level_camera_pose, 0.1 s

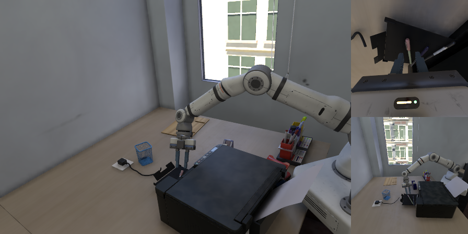R -38 698 965, -15 86 -48, 96 0 -29, 28. Base. Camera 785, -4 43 90, 100 9 0
R490675491485586452596500471028 B500500500

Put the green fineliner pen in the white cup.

R491675491485586452596501471028
